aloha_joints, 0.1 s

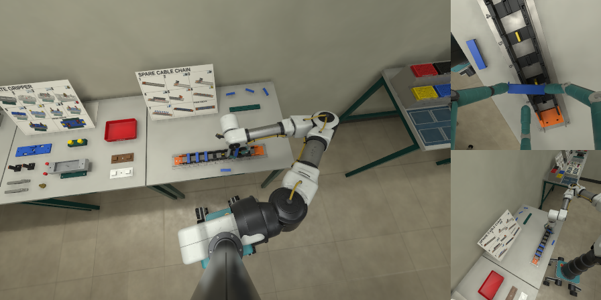R joints 74 53 -94 136 76 -97 145, 373 -203 82, -10 -17 -98, 50 -86 10, 47, tips 0 -37 199, 31 21 199, -14 8 195. Torso joints 446. Base. Camera 33 -26 1095, 35 -10 -93, -28 -96 0
[1.293, 0.919, -1.634, 2.372, 1.328, -1.686, 2.526, 0.27, 0.000, -0.037, 0.199, 0.031, 0.021, 0.199, -0.014, 0.008, 0.195, 0.446, 0.000, 0.000, 0.000]

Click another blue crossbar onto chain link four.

[1.304, 0.691, -1.643, 2.283, 1.307, -1.715, 2.419, 0.18, 0.000, -0.021, 0.197, 0.019, 0.000, 0.195, -0.013, 0.008, 0.195, 0.446, 0.000, 0.000, 0.000]
